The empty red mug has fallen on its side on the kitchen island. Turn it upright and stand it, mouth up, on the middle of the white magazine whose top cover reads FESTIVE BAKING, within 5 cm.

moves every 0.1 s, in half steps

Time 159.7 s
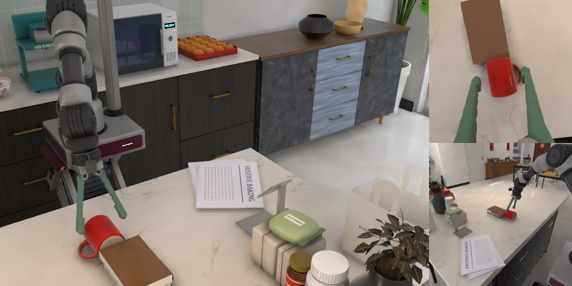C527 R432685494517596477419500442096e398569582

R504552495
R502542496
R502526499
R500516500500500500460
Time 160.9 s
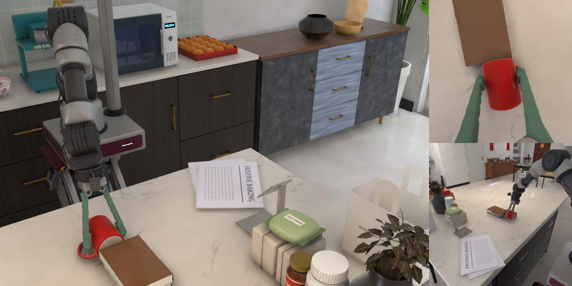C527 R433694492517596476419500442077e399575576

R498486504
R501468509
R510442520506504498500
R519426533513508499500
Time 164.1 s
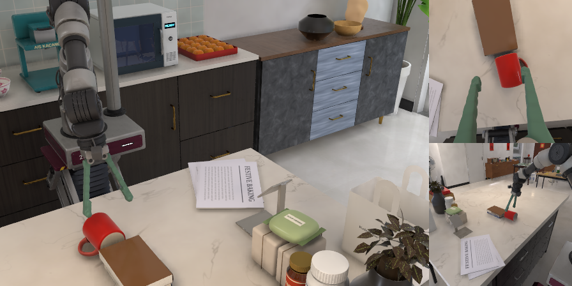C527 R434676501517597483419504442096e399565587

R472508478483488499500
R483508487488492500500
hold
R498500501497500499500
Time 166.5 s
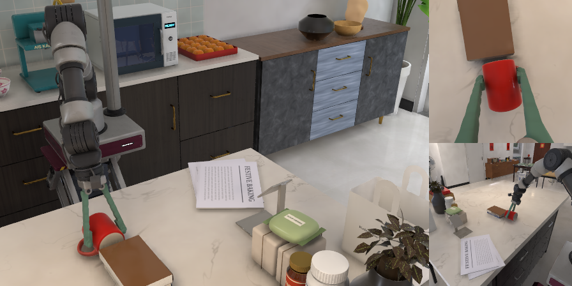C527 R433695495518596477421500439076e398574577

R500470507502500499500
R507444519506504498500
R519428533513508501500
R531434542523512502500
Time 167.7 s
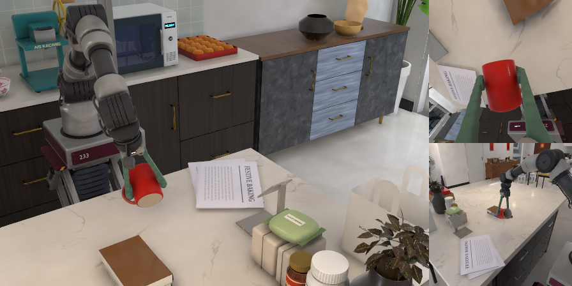C527 R458675523516595526406523474076e411574581

R556494559533518500500
R553496559532518501500
R555496560532518501500
R556496562533518500500
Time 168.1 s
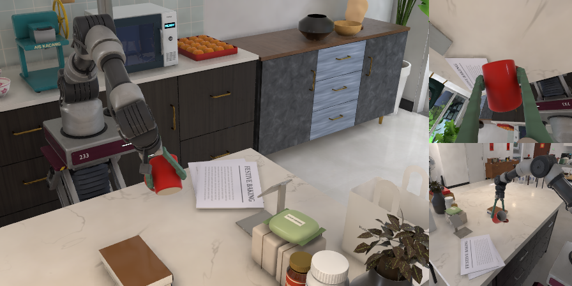C527 R470675535519587546404525493076e416580578

R553498559533518500500
R556498559533520500500
R556498559532520501500
R555500560532518501500
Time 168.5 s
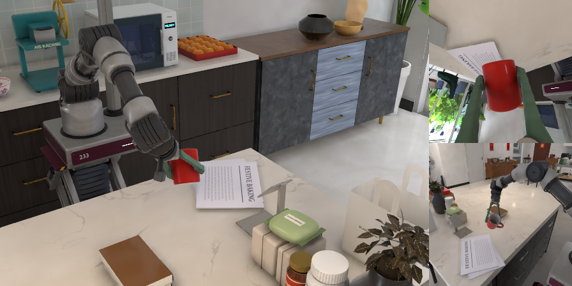C527 R483675548526574563404523513076e420587575

R555500560533518500500
R556502559533520500500
R556502559532520501500
R555504560532518501500
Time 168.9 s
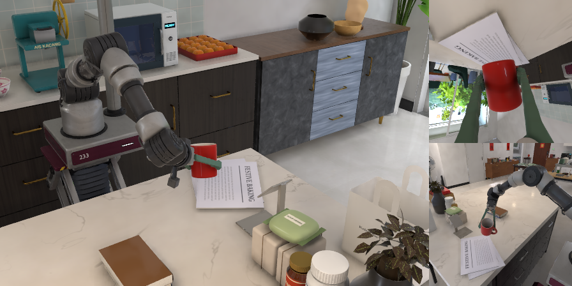C527 R496676560535557574406516531076e424592573

R555506560533518500500
R553508559533520500500
R552512557531520500500
R550520553529518501500e534572483
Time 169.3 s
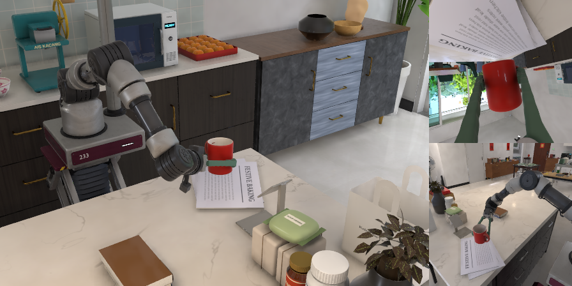C527 R508679572545539580412506547076e427598571

R544528548527516502500
R527532532517510501500
R511526517507504500500
R502512506502502499500
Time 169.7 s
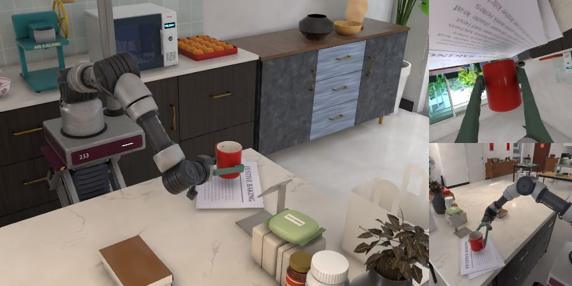C527 R513685577550530581415500552076e431606570

R499502506
hold
hold
R498510501499500498500
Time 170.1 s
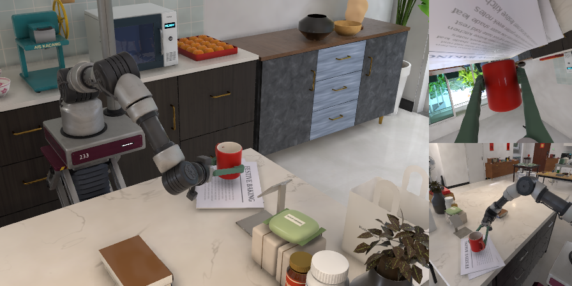C527 R513686578550530581415500553076e431606570

R498526501498500497500
R498534501
R498530504
R498520504
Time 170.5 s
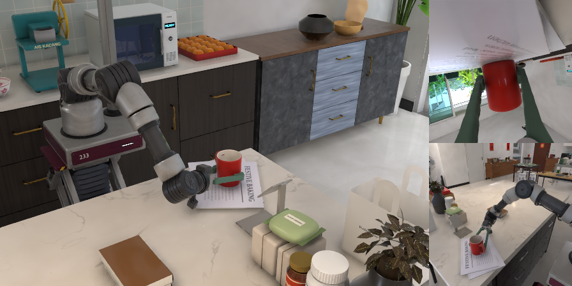C527 R513693578551530581415502553076e432611568

R498512504497500499500
hold
hold
R498508501497500499519
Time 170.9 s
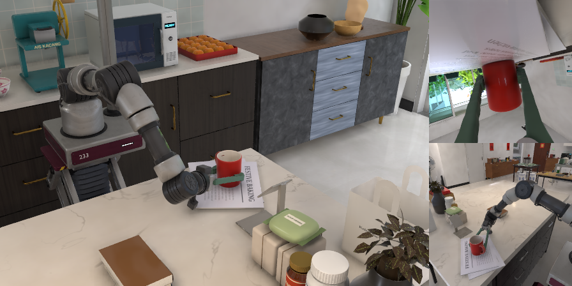C527 R513693578551530581415502552076e432612568

hold
hold
hold
R497496502
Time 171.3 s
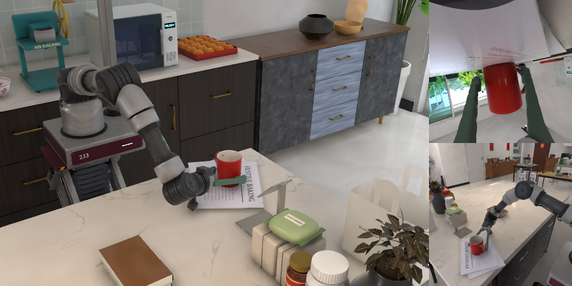C527 R513694578550530581415502552096e432612568

R491494494
R483488480
R470474460
R459460443
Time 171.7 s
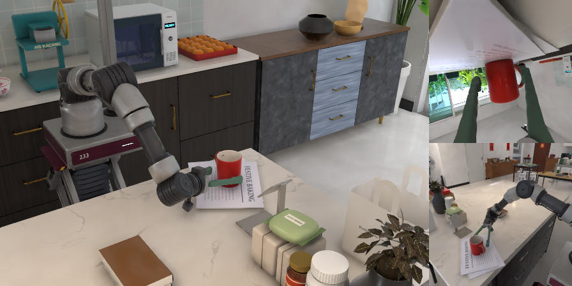C527 R509691571551531581415502552096e429612566

R454446434
R457438440
R468444456
R478460473
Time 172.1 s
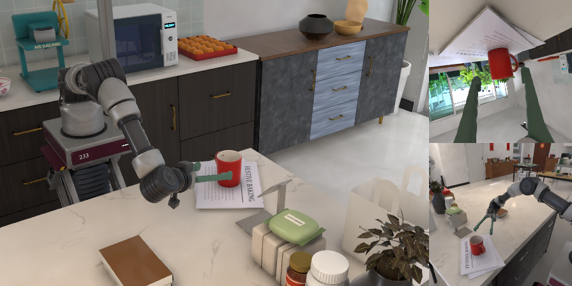C527 R501680559551531580415502553096e423608564

R489478490
R496492500
hold
hold
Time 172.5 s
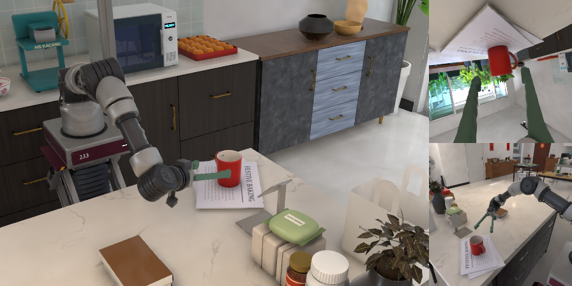C527 R501678558550531581415502552096e422608564

hold
hold
hold
hold
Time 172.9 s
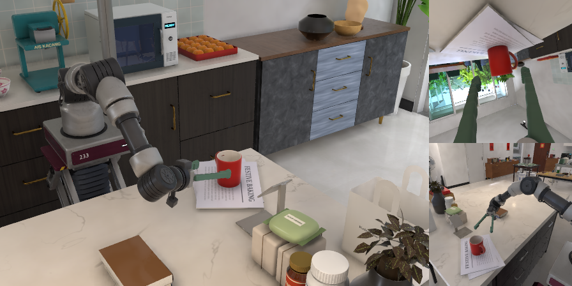C527 R501678558550531581415502552096e422608564

hold
hold
hold
hold
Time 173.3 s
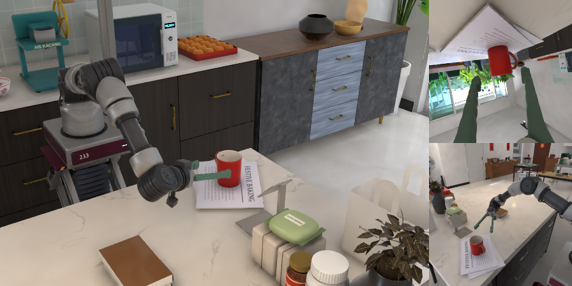C527 R501678558551531581415502552096e422608564

done
